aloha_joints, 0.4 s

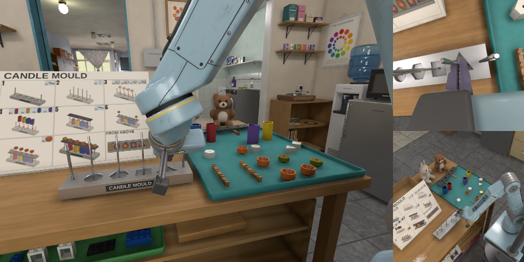R joints -55 15 0 131 -94 41 117, 399 293 60, 70 0 -71, 0 -100 0, 3. Torso joints 350. Base. Camera -26 321 232, 94 -23 -25, -24 -97 -1
[-0.966, 0.263, -0.003, 2.284, -1.649, 0.716, 2.050, 0.04, 0.350, 0.000, 0.000, 0.000]

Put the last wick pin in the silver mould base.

[-0.971, 0.284, -0.005, 2.293, -1.691, 0.723, 2.096, 0.00, 0.350, 0.000, 0.000, 0.000]
